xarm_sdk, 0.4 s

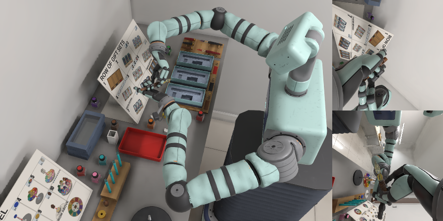R 515 -3 318, 22 68 -70, -74 58 33, 15, tips 13 20 104, 13 59 105, 5 37 62. L 555 7 355, 50 -40 77, -63 45 64, 0, tips 45 -84 65, 20 -39 47, 4 -38 45. Base. Camera 277 723 1142, 16 -59 -79, -97 -26 0
right.set_servo_cartesian([515.5, -2.6, 317.7, 154.8, 39.4, -144.9])
right.set_gripper_position(160)
right.move_thumb(12.8, 20.2, 104.2)
right.move_index(13.2, 59.2, 105.5)
right.move_middle(5.4, 36.8, 61.8)
left.set_servo_cartesian([555.1, 7.5, 355.2, 39.7, -1.5, 53.2])
left.set_gripper_position(0)
left.move_thumb(45.5, -84.5, 65.5)
left.move_index(19.7, -38.6, 46.8)
left.move_middle(4.2, -37.6, 44.6)
base.move(0.0, 0.0, 0.0)

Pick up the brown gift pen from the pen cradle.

right.set_servo_cartesian([513.0, -12.2, 327.1, 154.8, 39.4, -144.8])
right.set_gripper_position(159)
right.move_thumb(12.6, 20.3, 104.2)
right.move_index(13.1, 59.7, 105.2)
right.move_middle(5.3, 37.1, 61.7)
left.set_servo_cartesian([550.4, 18.0, 350.0, 38.4, -6.7, 51.8])
left.move_index(19.9, -40.6, 45.8)
left.move_middle(4.2, -40.5, 43.5)
base.move(0.1, 0.0, 0.0)
